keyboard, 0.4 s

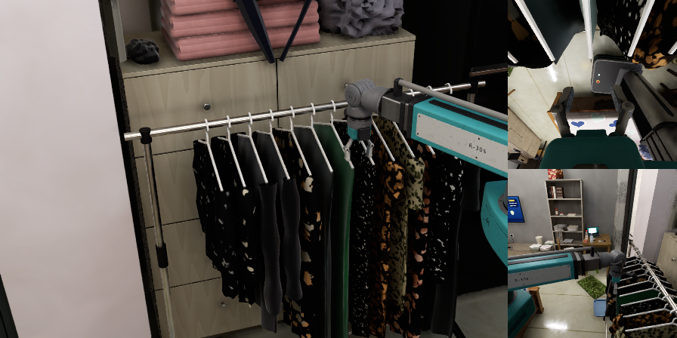R 262 855 1639, 0 100 0, 97 0 26, 54. Camera 1928, -2 47 88, 100 4 0

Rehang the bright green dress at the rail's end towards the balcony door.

> f40
